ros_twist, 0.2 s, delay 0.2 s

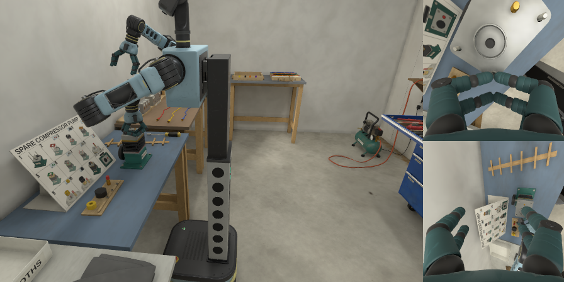R 403 -144 475, 37 11 -92, -93 1 -38, 93, tips 18 -55 131, 19 55 131, -19 55 131, -19 -55 131. L 303 41 175, 0 0 -100, -80 -60 0, 0, tips 19 8 109, 19 -8 109, -19 -6 108, -19 7 108. Base. Camera -204 1111 667, 11 -90 -42, -99 -12 0

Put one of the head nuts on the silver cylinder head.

right_twist: {linear: {x: 0.000, y: 0.000, z: 0.000}, angular: {x: 0.00, y: 0.00, z: 0.00}}
right_gripper: {position: 0.094}
right_thumb: {thumb_x: 0.000, thumb_y: 0.000, thumb_z: 0.000}
right_index: {index_x: 0.000, index_y: 0.000, index_z: 0.000}
right_middle: {middle_x: 0.000, middle_y: 0.000, middle_z: 0.000}
right_ring: {ring_x: 0.000, ring_y: 0.000, ring_z: 0.000}
left_twist: {linear: {x: 0.000, y: 0.000, z: 0.000}, angular: {x: 0.00, y: 0.00, z: 0.00}}
left_gripper: {position: 0.006}
left_thumb: {thumb_x: 0.000, thumb_y: 0.028, thumb_z: 0.007}
left_index: {index_x: 0.000, index_y: -0.036, index_z: 0.012}
left_middle: {middle_x: 0.000, middle_y: -0.025, middle_z: 0.008}
left_ring: {ring_x: 0.000, ring_y: 0.026, ring_z: 0.007}
cmd_vel: {linear: {x: 0.000, y: 0.000}, angular: {z: 0.00}}
